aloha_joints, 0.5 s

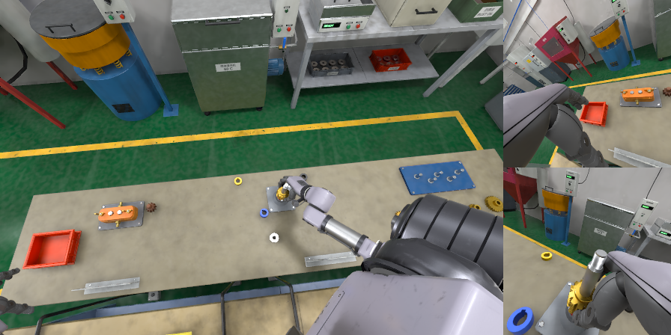R joints -32 13 97 -5 -24 56, 295 -348 102, 20 29 -94, 83 -55 0, 51, tips 14 12 124, 23 79 126, 5 78 126, -12 43 56, -28 40 51. L joints 24 25 91 25 -78 0, 593 425 359, 0 0 -100, -100 0 0, 96, tips 15 12 123, 26 -105 124, 5 -106 125, -16 -106 122, -40 -102 103. Torso joints 720. Base. Camera 201 -43 990, 29 -30 -91, -72 -69 0
[0.423, 0.429, 1.583, 0.428, -1.359, 0.005, 1.00, 0.015, 0.012, 0.123, 0.026, -0.105, 0.124, 0.005, -0.106, 0.125, -0.016, -0.106, 0.122, -0.040, -0.102, 0.103, -0.564, 0.226, 1.689, -0.089, -0.418, 0.969, 0.53, 0.014, 0.012, 0.124, 0.023, 0.079, 0.126, 0.005, 0.078, 0.126, -0.012, 0.043, 0.056, -0.028, 0.040, 0.051, 0.720, 0.000, 0.000, 0.000]

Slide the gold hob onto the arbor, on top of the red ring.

[0.423, 0.429, 1.584, 0.428, -1.360, 0.005, 1.00, 0.015, 0.012, 0.123, 0.026, -0.105, 0.124, 0.005, -0.106, 0.125, -0.016, -0.106, 0.122, -0.040, -0.102, 0.103, -0.563, 0.226, 1.688, -0.090, -0.420, 0.970, 0.69, 0.014, 0.007, 0.124, 0.024, 0.087, 0.126, 0.005, 0.088, 0.126, -0.012, 0.042, 0.061, -0.027, 0.038, 0.057, 0.720, 0.000, 0.000, 0.000]
